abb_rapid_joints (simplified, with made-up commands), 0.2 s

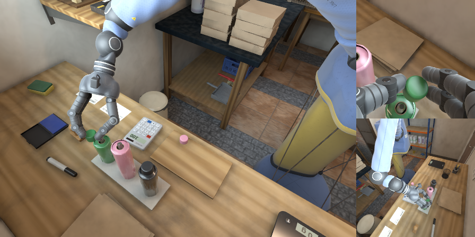R joints 146 46 107 79 70 9 -142, 551 -1031 1093, 76 2 -65, 20 -96 19, 23, tips 0 -24 177, 15 18 176, -15 25 179. Torso joints 657. Base. Camera 817 -704 1572, -63 -16 -76, -28 96 4
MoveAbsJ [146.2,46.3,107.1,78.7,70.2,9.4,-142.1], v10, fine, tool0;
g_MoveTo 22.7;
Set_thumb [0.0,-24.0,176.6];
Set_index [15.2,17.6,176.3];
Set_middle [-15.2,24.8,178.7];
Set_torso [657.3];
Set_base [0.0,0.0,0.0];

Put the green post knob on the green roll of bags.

MoveAbsJ [145.6,45.4,105.7,81.4,70.3,8.2,-144.7], v60, fine, tool0;
g_MoveTo 7.3;
Set_thumb [0.0,-17.4,174.7];
Set_index [15.2,18.0,176.4];
Set_middle [-15.2,13.9,175.7];
Set_base [0.0,0.1,0.0];
